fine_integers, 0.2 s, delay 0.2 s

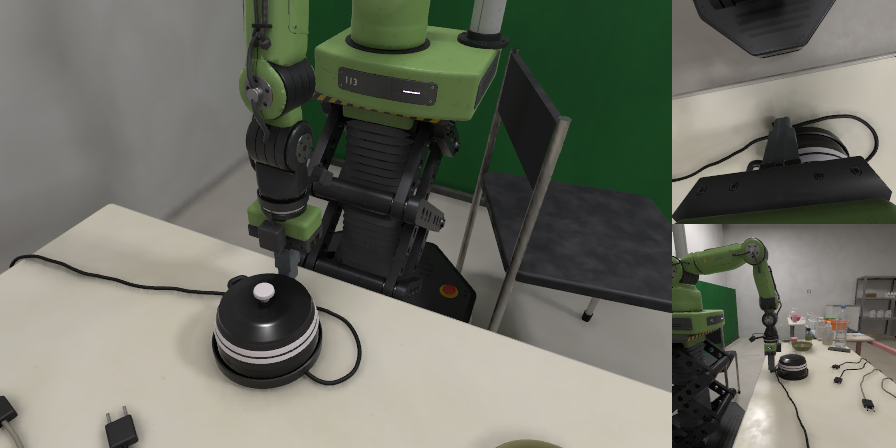R 389 -5 624, 0 0 -100, 0 100 0, 0. Camera 838 277 1116, -73 -33 -60, -42 91 2
38884,-549,62364,-31,31383,56,0

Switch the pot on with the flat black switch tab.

38708,-579,67162,-24,31386,46,4000
